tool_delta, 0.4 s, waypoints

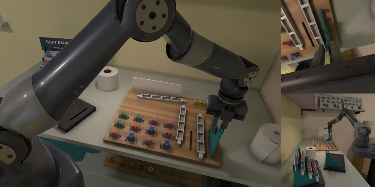R 282 466 467, 0 100 0, 97 0 -23, 19. Base. Camera 1320, 3 58 82, 100 -5 0

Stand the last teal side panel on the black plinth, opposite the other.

R500500515500500500492
